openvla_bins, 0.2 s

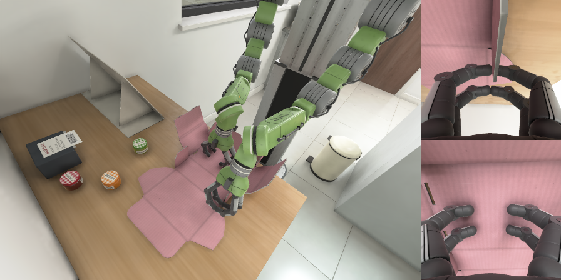R 28 76 794, -12 70 71, 77 52 -38, 45, tips 19 -31 131, 18 31 130, -18 31 131, -18 -31 130. L 22 212 605, -39 84 37, 76 52 -38, 0, tips 19 8 130, 18 -5 130, -18 -7 130, -18 6 130. Base. Camera 619, 11 -69 -72

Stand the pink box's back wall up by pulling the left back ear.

128 128 128 128 128 128 113 127 129 128 128 128 128 128 128 128 128 128 128 129 127 128 128 128 128 0 128 128 128 128 128 128 128 128 128 128 128 128 128 128 128
